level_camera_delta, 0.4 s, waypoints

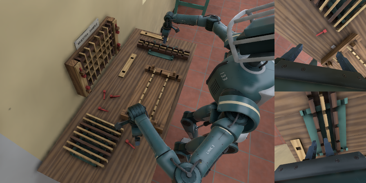R 236 955 1195, 0 100 0, -37 0 -93, 24. L 5 869 374, 0 100 0, -12 0 99, 110. Base. Camera 1039, 1 81 59, 100 -1 0

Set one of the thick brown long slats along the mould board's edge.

R500546499500500500500 B500500500
